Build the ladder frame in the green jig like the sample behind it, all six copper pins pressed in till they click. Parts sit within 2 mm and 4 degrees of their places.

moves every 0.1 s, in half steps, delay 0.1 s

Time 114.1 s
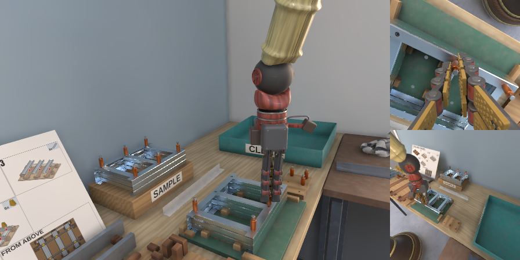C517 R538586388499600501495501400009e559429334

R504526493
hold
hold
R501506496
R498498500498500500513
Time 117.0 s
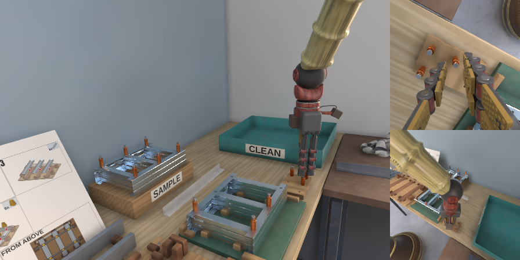C517 R576593431500600499495499400022e579450357

R501516496
hold
hold
hold
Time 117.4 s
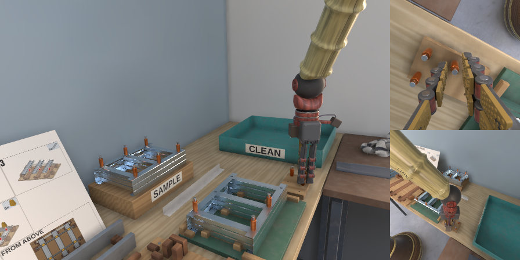C517 R576598431500600500495500400022e579452359

R500496498500500500478
hold
hold
hold
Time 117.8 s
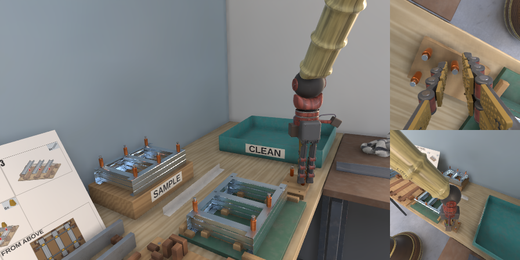C517 R576598431501600500495500400022e579453359

hold
hold
hold
hold
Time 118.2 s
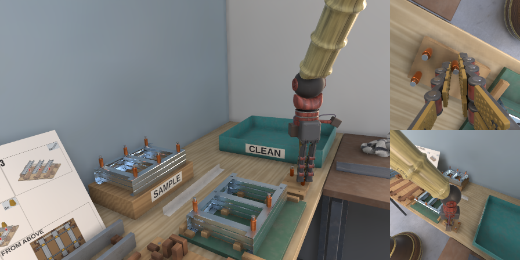C517 R576598431501600500495500400010e579453359

R500492498
R500470498
R497446495
R478430489
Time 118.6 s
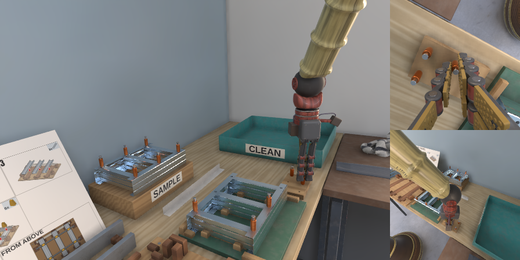C517 R576594431501600500495500400009e579449357

R453430481
R426446475
R411466469
R405480466
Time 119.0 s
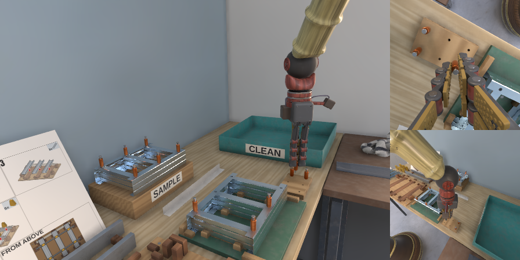C517 R567582428501600500494500400009e574442351

R409482469
R411486467
R413490468
R415492468
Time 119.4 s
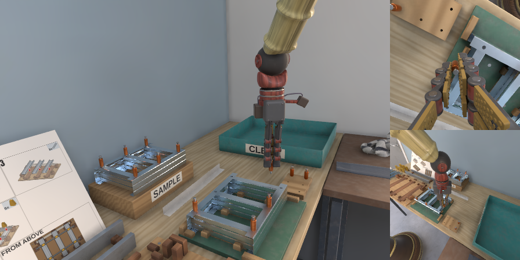C517 R546580422501600500495500400009e564439347

R416494471
R416496471
R416496471
R416496471
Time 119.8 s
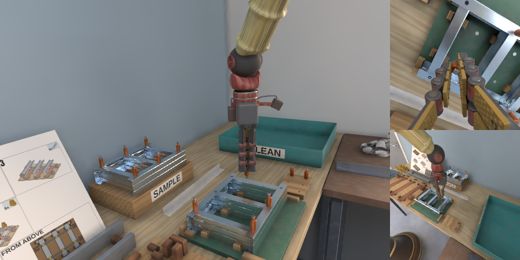C517 R528579415501600500495500400009e554439343

R420496472
R434496475
R451496481
R476496490
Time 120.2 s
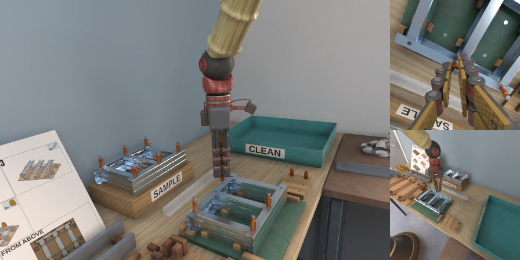C517 R511579410501600500495500400009e545439340

R495496497
hold
hold
R501508496
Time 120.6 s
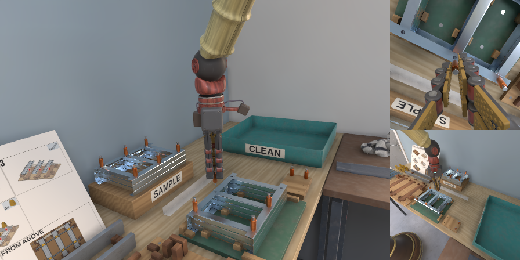C517 R507579409500600500494500400009e544440340

R500518498
R500520498
R502516498
R503514497
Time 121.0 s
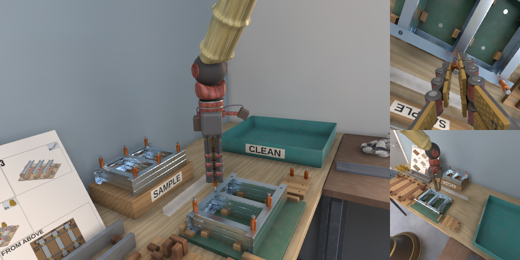C517 R507582409500600500495500400009e543442341

R503512495
R503514495
R504520493
R504524493
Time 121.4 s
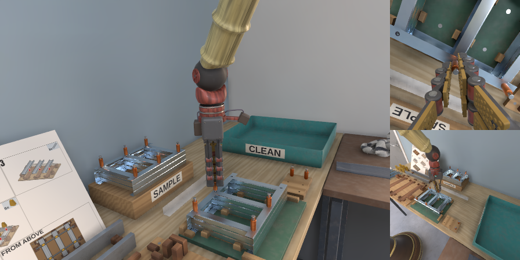C517 R507585409500600500495500400009e543443342

R504528493
R504522491
hold
hold
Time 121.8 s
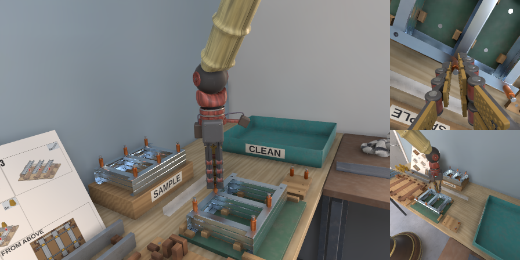C517 R507587409500600501495501400009e542444343

R501508494
R498498498498500500513
R498496498
hold
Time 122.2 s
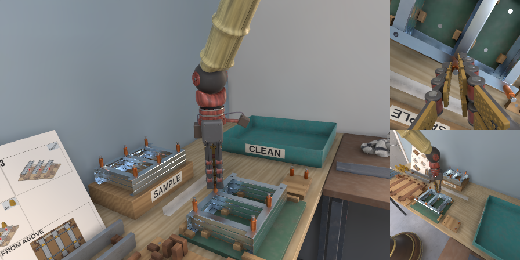C517 R507587409500600500495500400009e542445343

R500496498
hold
hold
R503490497500500500504
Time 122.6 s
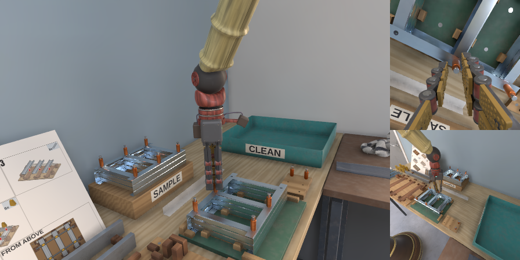C517 R506587409500600500495500400022e542444343

R504472499
R512452503
R541458520
R570478534
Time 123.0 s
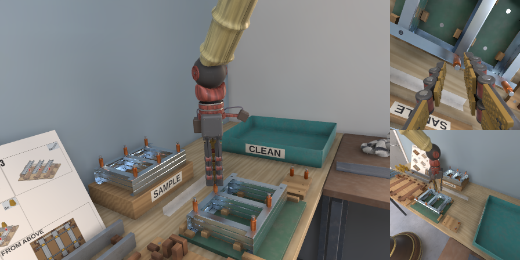C517 R507582410500600500495500400027e544442341

R586498544
R586504546
R582506543
R579504542
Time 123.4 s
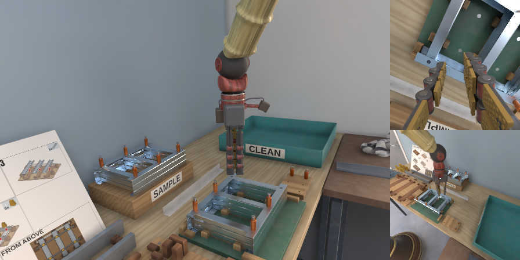C517 R526581420500600499495499400027e555443347

R579504541502502500500
R579504541
R577506540
R577504540
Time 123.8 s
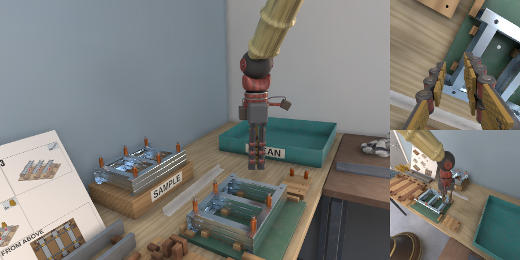C517 R543582429499600499494499400027e563446352

R577506540
R577504540
R575506540
R575506540
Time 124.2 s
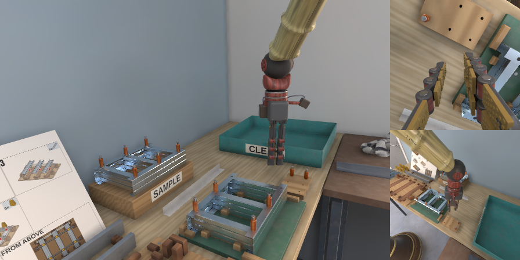C517 R557584438499600499494499400027e570450356

R572514535
R561522530502500500497
R535536516
R513544505502500498495
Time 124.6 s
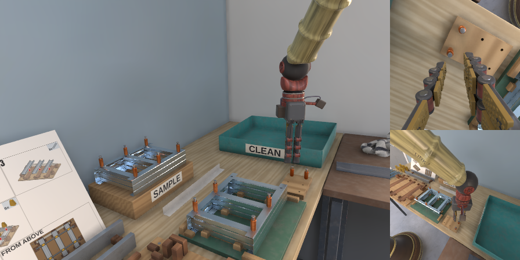C517 R572588446499600499494499400027e578456361

R500542498
R499532496
R501516496
hold
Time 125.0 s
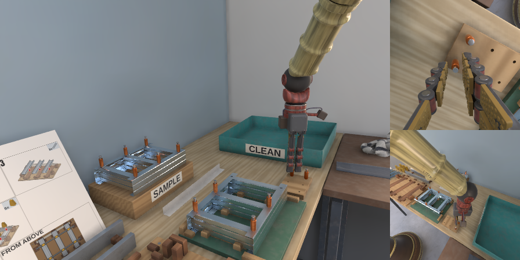C517 R573597447500600500494500400021e578462364

Re499506514
hold
hold
hold
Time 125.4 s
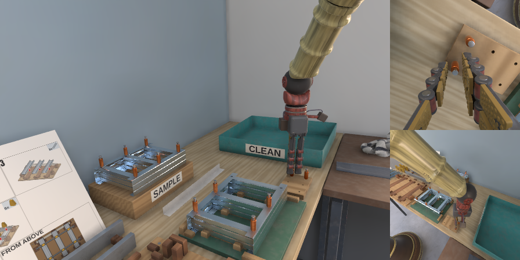C517 R573598447500600500494500400022e578462365

hold
R501496496500500500478
hold
hold
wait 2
